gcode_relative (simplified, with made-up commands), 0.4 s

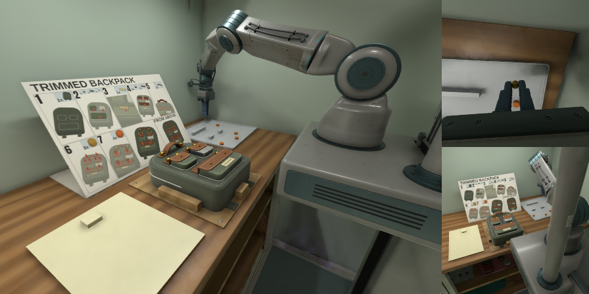R 688 -257 62, 1 0 -100, 20 -98 0, 11. Base. Camera 94 587 324, 46 -79 -40, -86 -52 3

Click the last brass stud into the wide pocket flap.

G91 G1 X-50.5 Y77.0 Z16.2 A0.1 B-0.1 C26.4 S0.0
